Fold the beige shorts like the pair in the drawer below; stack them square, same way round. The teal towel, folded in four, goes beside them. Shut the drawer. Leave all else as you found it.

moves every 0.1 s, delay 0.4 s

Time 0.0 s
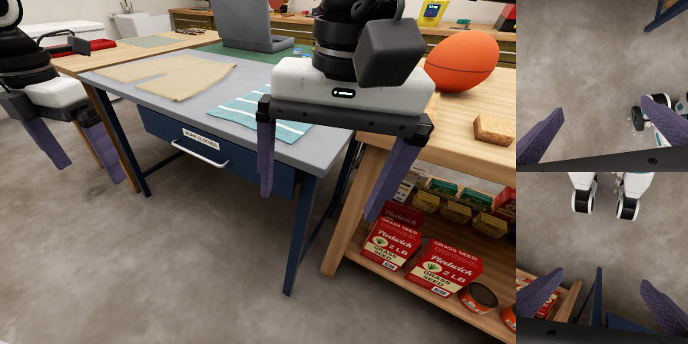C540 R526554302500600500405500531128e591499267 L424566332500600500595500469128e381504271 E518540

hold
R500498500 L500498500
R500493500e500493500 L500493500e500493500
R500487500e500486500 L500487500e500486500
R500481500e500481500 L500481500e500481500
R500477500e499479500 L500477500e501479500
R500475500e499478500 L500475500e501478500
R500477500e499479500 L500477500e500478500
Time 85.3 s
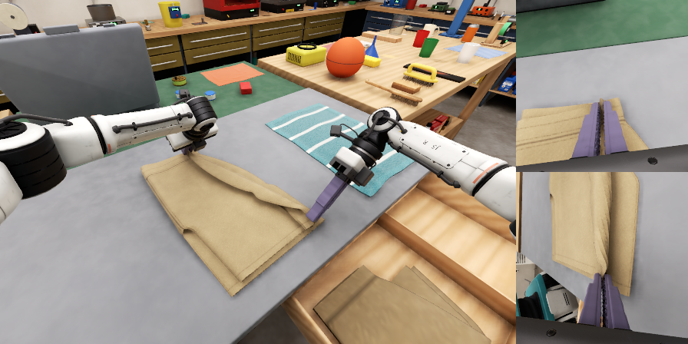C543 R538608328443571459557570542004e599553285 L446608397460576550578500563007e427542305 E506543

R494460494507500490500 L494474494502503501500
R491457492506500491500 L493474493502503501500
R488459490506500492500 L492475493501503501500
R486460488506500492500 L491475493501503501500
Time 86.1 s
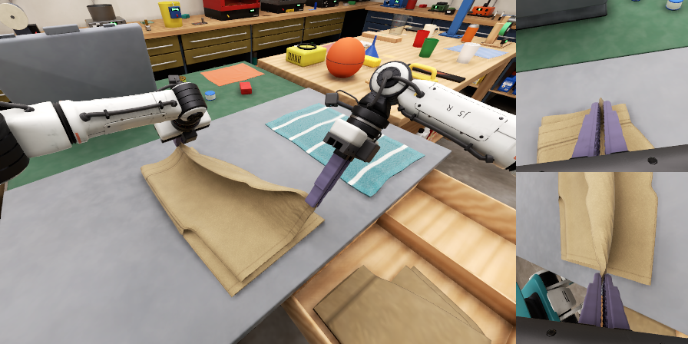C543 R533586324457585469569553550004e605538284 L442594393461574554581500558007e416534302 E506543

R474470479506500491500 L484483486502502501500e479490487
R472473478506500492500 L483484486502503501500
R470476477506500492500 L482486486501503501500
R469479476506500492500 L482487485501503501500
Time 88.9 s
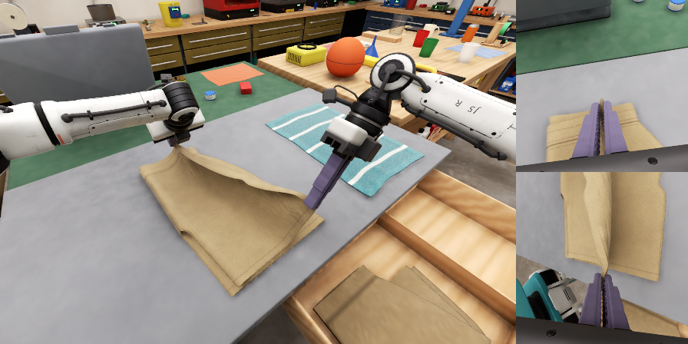C543 R534591323455583466567556548004e606544283 L441597391461575554580500560007e417536303 E506543

R502519502497500504500 L501512502
R501508500
hold
R500500500
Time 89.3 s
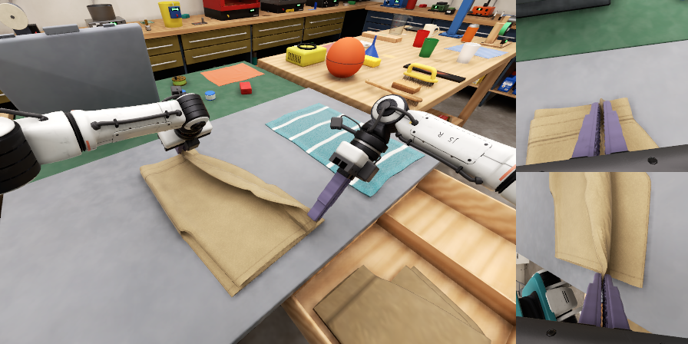C543 R538605325446575461560566544004e603552283 L443606393460576551578500563007e422540304 E506543

hold
hold
hold
hold
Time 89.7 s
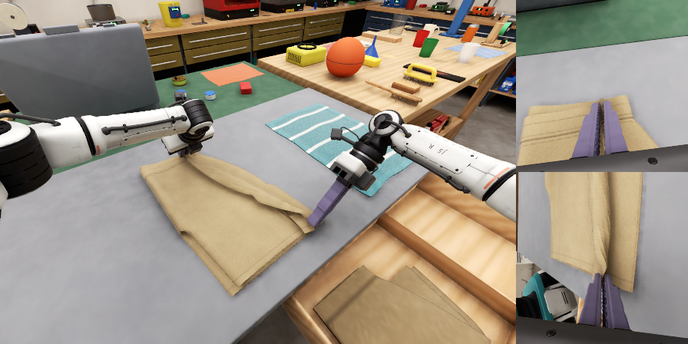C543 R538609325444573459559569543004e603553283 L444608394459576550577500563007e423541304 E506543

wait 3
R500500500500500500522 L500501500500500499537
hold
hold
L500500500
hold
hold
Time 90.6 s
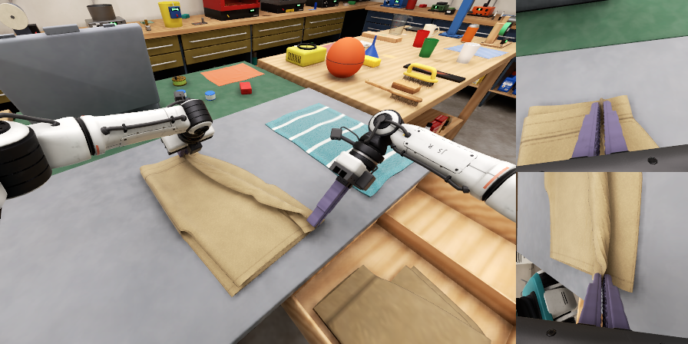C543 R538609325445573460559569543008e603553283 L444608394460577550577499563007e423541304 E506543

hold
hold
hold
hold
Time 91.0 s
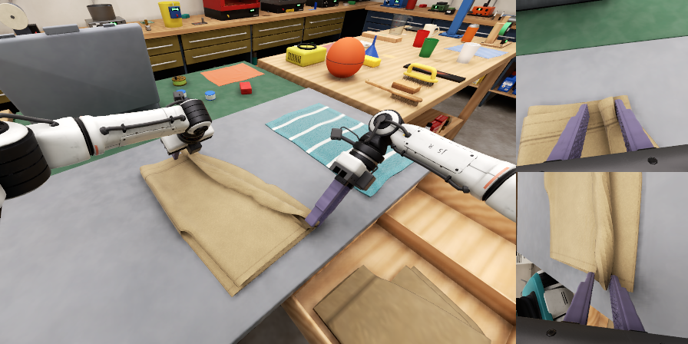C543 R538609325445573459559569543026e603553283 L444608394460577550577499563044e423541304 E506543

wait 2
R504500504503500495500 L507500503500504501500
R508501508507500491500 L513501506501507502500
R509501509508500489500 L515501507502508502500
R509501509508500489500 L515501507502509501500
R509500509508500489500 L515501507502509501500
R510500509508500489500 L515501507502508501500
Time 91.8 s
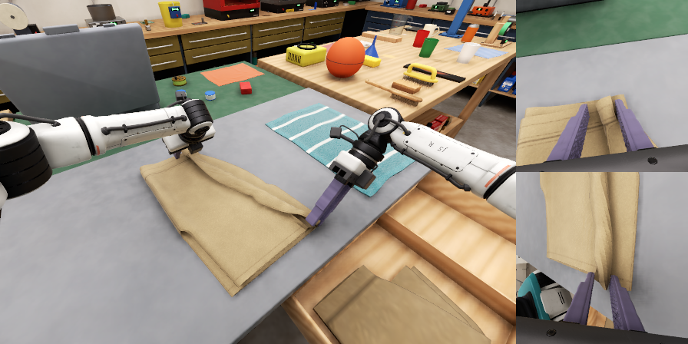C543 R540609327450578463563562546026e604551283 L446608395461576553581500559044e424542305 E506543

R510501511508500489500 L517500507502507501500
R511501513508500489500 L517500507502506501500e508498502
R511501513508500490500 L518501507502505501500
R511501513508500490500 L518500508502505501500
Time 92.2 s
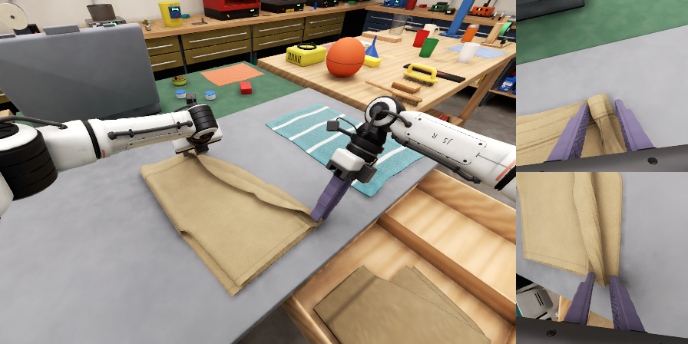C543 R544609331464590474572544553026e605546283 L453609398467573560588500548044e425542305 E506543

R511501513507500490500 L518500508502505501500
R510500512507500490500 L516500507502505501500
R507500507 L510500504
hold
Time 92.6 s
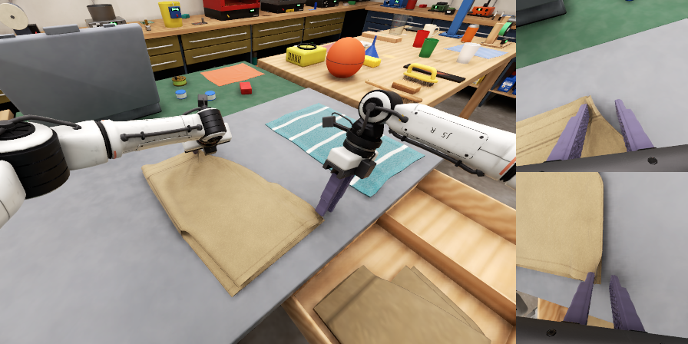C543 R549610337480597485578525557026e604542284 L461609401471571564591501540044e430543306 E506543

L500500500
hold
hold
R499490502501503498500 L495500499
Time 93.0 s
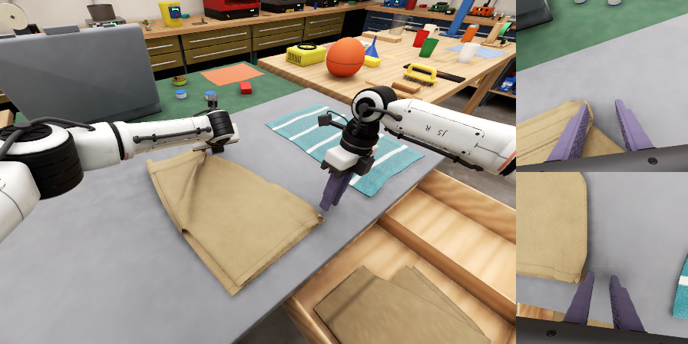C543 R552610340488599491580515558026e604541285 L465609403473570567593501536044e432543306 E506543

R499480504502505497500 L491500498500499499500
R498475505502505496500 L489500498500498499500
R498476505502506496500 L490500499499498500500
R495477506502510497500 L490501499499498500500
R492478506501513497500 L490498498500497499500
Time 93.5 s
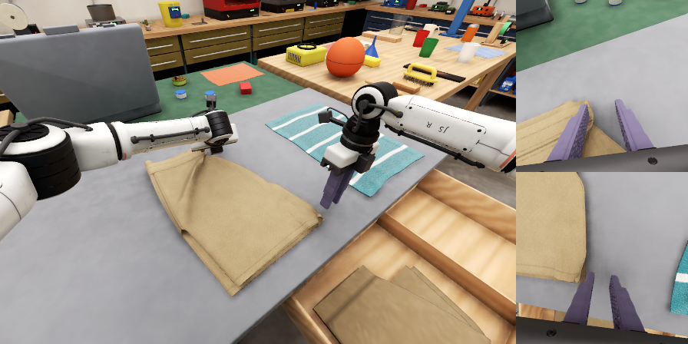C543 R552605341490599493583512555026e603538285 L463609403473570567593500537044e430543306 E506543

R490478507501515496500 L494489497499498499500
R490478507502515496500 L498480497498500499500
R491477507502515497500 L498476496498500499500e493484500
R492479506502514497500e487484504 L498477496498500499500e495483500
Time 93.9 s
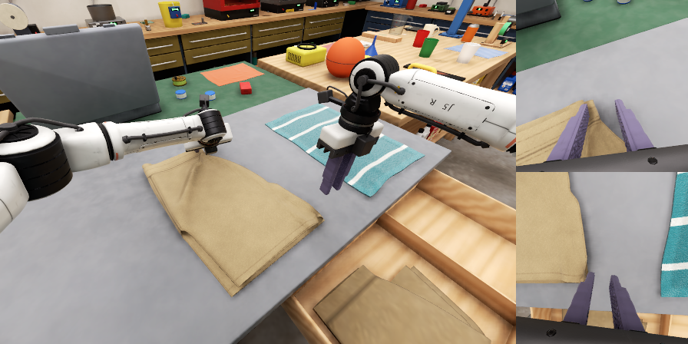C543 R550595343495600497590506543026e600532287 L459609402471570565591500540044e428543305 E506543

R494488504501508498500 L499486498e496491499
L500495500
hold
hold
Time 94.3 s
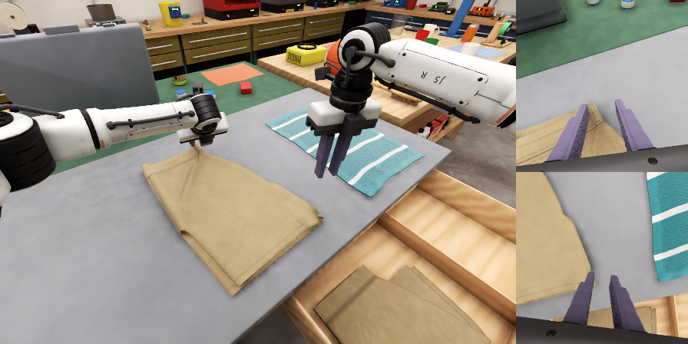C543 R545585346500600500598500521026e594526290 L458599400472573563591500540044e425537305 E506543

B500500501
B500500510
R500500500 B500500526
L498501500 B500500542
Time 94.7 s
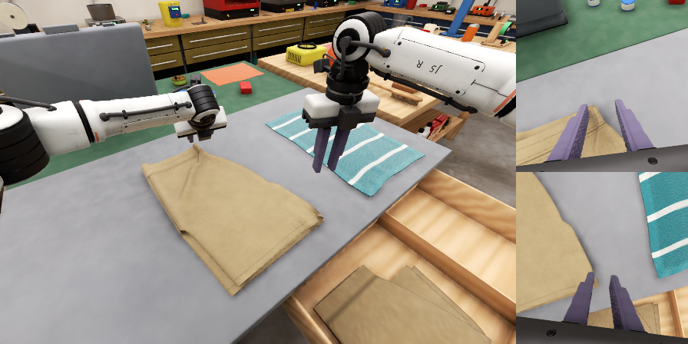C543 R545584347500600500598500519026e593525290 L458597400473573563591499540044e425536305 E506543

R498499500 L497501499 B500500554
R498500500 L498500499 B500500561
R499500500 B500500560
B500500553
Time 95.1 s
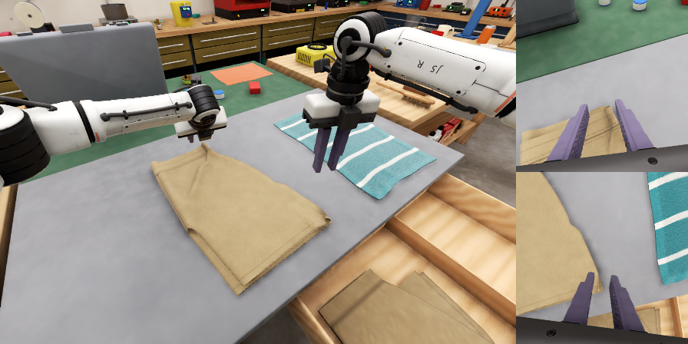C543 R545584347500600500598500519026e593525290 L458597400472573563591500541044e424536305 E506543

B500500541
B500500524
L502500500
R502500500 L503500501
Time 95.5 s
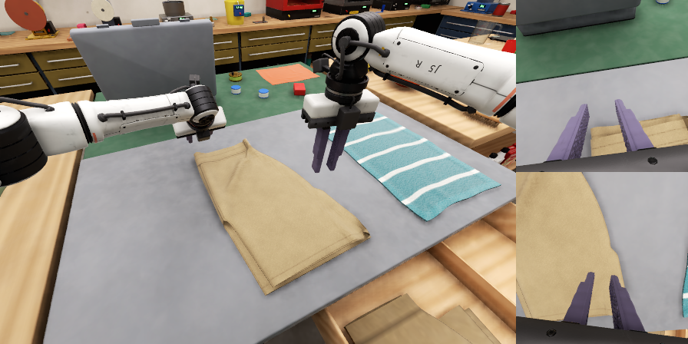C543 R544584347501600500598499519026e593525290 L457598400473573563591499540044e424536305 E506543

hold
hold
hold
R501501501500506500540 L507499491497506501526
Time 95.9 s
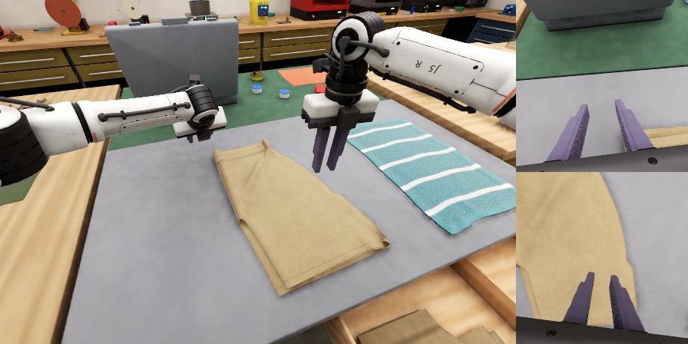C543 R545584347501600500598499519026e593525290 L458597400473573563592499540044e424536305 E506543

R501502502500511500540 L514498483494512503500
R501502501500513500540 L515497481493514503500
R501503501500513500540 L514498480493514503500
R501503502500513500523 L515499480493514503500
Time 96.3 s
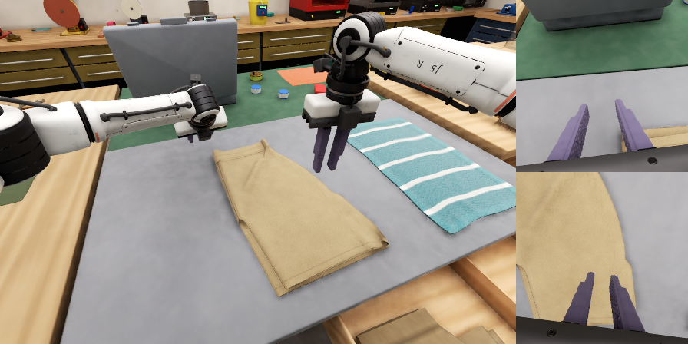C543 R545584347500600500599500516026e593525290 L459598399475574562593501537044e424536305 E506543

R501502502500513500500 L515499480492514503500
R501502502500513500500 L515498480492514503500
R501503502500513500500 L515498480493514503500
R501503502500512500500 L515498480493514503500e496493498
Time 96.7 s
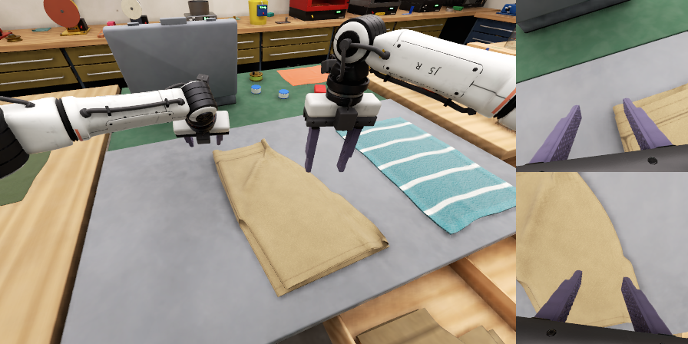C543 R545585348500600500600500496066e593525290 L466597390484579559598508515070e419534303 E506543

R501502502500512500500 L514499480492514503500e499491499
R501502502500513500500 L514499479492514503500
R501502502500513500500 L515498479493514503500
R501502502500513500500 L515498480493514503500
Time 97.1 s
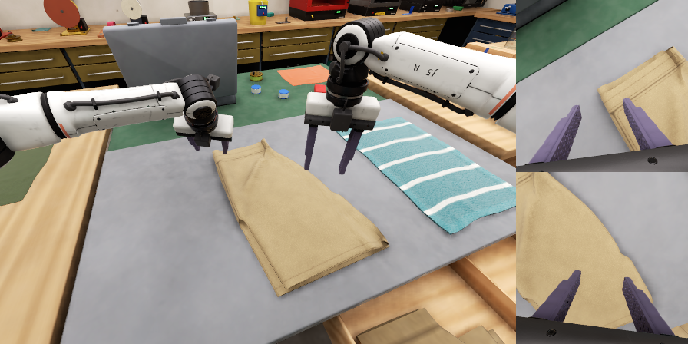C543 R546586349500600500597500476070e592526290 L473596381492585552599514492070e417531303 E506543

R501503501500513500500 L515498480493514503500
R500503501500512500500 L514498479492514503500
R501502502500512500500 L514498479492514503500
R501502502500513500500 L514498479493514502500
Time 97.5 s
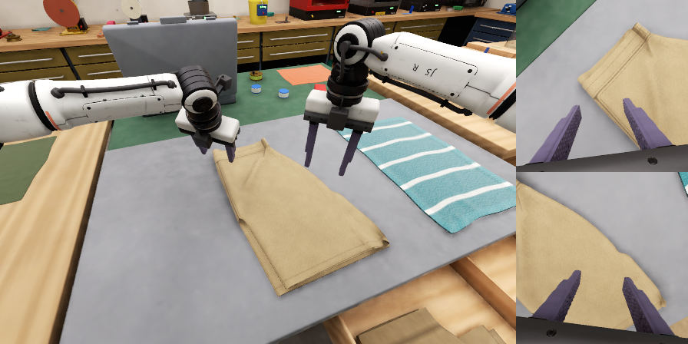C543 R546586350500600500590500457070e592526290 L479594372499590543594516469070e417528302 E506543

R501503502500513500500 L513499479493514503500
R500503502500513500500 L513499479493514503500
R501502502500513500500 L514498479492514503500
R501502501500512500500 L514498479492514503500
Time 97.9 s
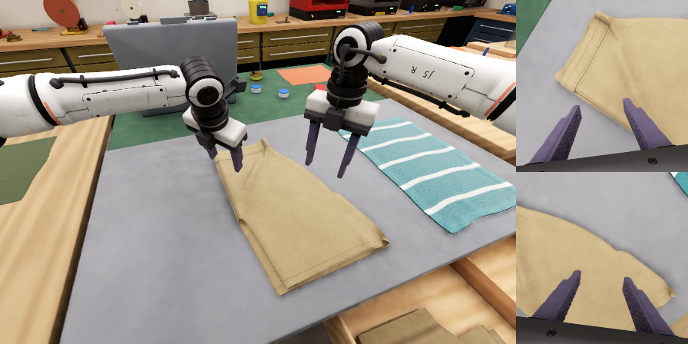C543 R547587350500600500580500440070e592526290 L485593362503594533584516448070e418527303 E506543

R501502502500512500500 L513498479493514503500e510495503
R501502502500513500500 L513498478493514503500e511494503
R500502502500513500500 L513498479493514503500
R501503502500513500500 L513498479493514503500
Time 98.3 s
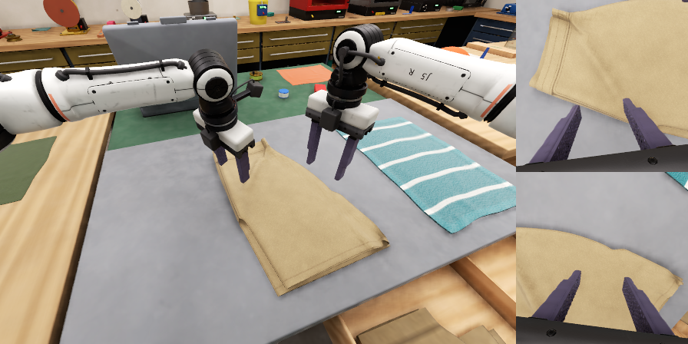C543 R547588351500600500566500425070e591527291 L492593353504598521569512429070e422526304 E506543

R501502502500513500500 L512497479493514503500
R501502502500513500500 L512497479493514503500
R501502501500511500500 L512497481493513503500
R501502501500507500500 L507499488495508502500
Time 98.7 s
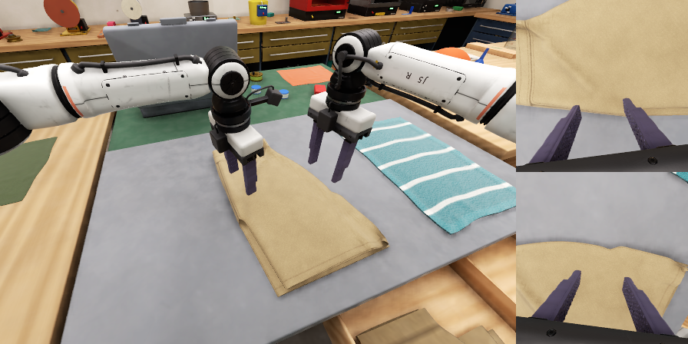C543 R547590352500600500550500413070e591527291 L497592343503599510551507414070e427525305 E506543

hold
hold
L500500500
R500502500 L500502500
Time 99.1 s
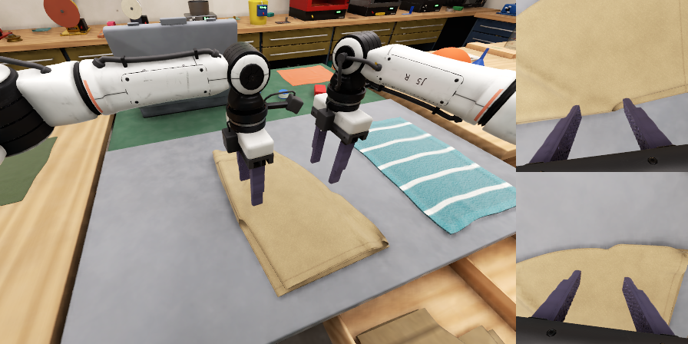C543 R548591353500600500535500406070e590528291 L502591336500600500535500406070e432525306 E506543

R500512500 L501512500500499500500
R500523500501499500500 L501523500
R500529500 L502529499500499500500
R500528500500499500500 L502529499501499500500
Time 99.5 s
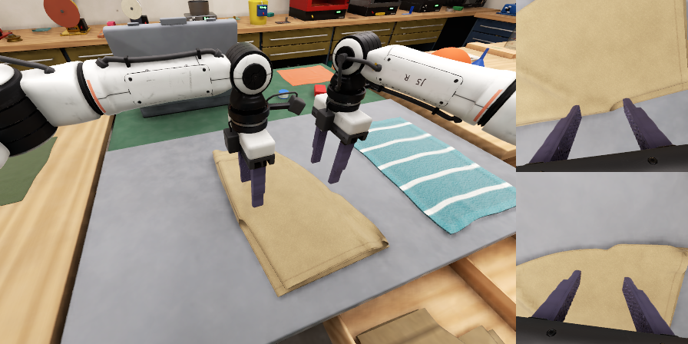C543 R548591353500600500535500406070e590528291 L502591335500600500535500406070e433526307 E506543

R499528500 L502528499e500509500
R499527500500499500500 L501526499500499500500
R500519500 L501518500
R500511500 L500511500
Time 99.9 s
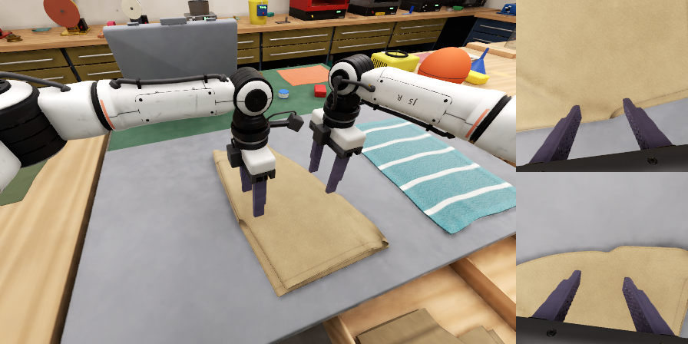C543 R548603352500600500536500407070e591534291 L502603335500600500536500407070e433532307 E506543

R500507500 L500508500
R500506500 L500506500
R500504500 L500504500
hold
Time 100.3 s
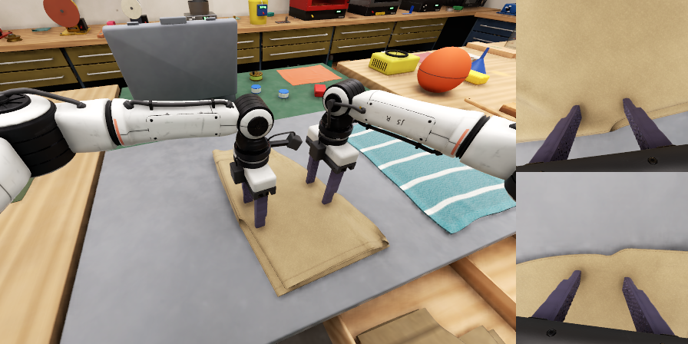C543 R547611352500600500537500407070e590538291 L503611335500600500537500407070e434535307 E506543

hold
R500502500500500500497 L500503500500500500497
R500502500500500500508
hold
L499503500500500500497
hold
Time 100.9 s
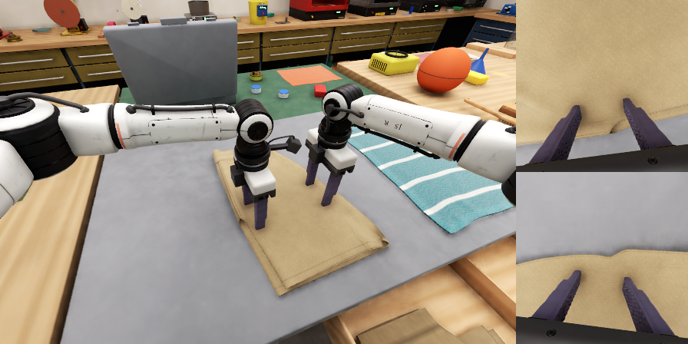C543 R547613353500600500537500407070e590538291 L503612335500600500537500407070e434535307 E506543

L499503500500500500497
R500502500500500500497
L499503500500500500497
hold
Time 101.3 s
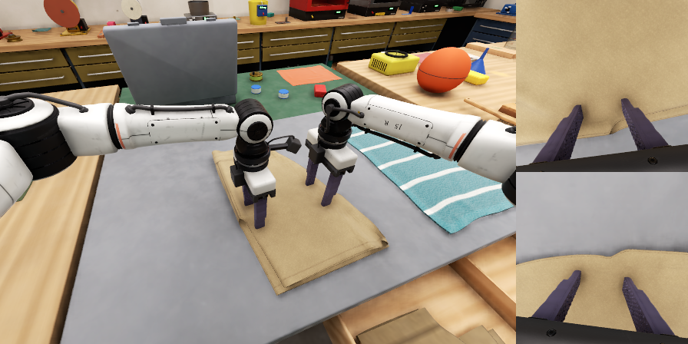C543 R547613353500600500537500407068e591538291 L503612335500600501537500407065e434535307 E506543

R500502500500500500496 L499503500500500501497
hold
R500502501500500500497 L499503500499500500497
hold
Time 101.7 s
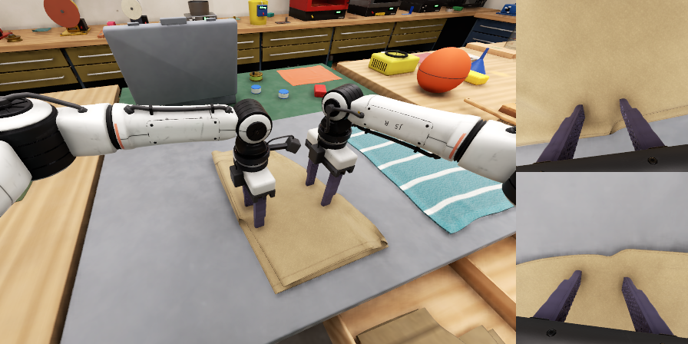C543 R547613353500600501537500407065e591538291 L503612335501600501537500407059e433535307 E506543

R500502500500500500497 L499503500500500500497
hold
R500502500500500500497 L499503500500500501497
hold
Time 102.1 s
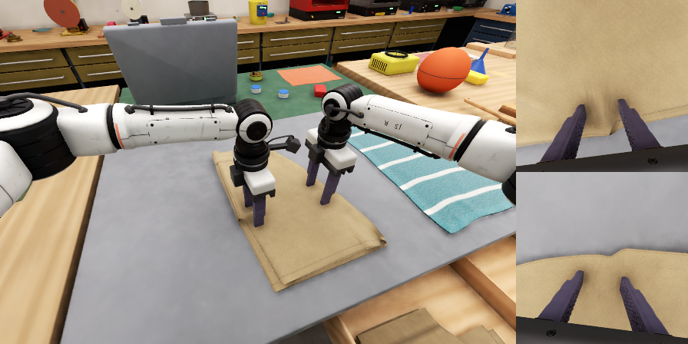C543 R547613353500600501537500407061e590538291 L503612335501600500537500407054e434535307 E506543

R500502500500500500497 L499503500500500500497
hold
R500502500499500501497 L499503500499500501497
hold
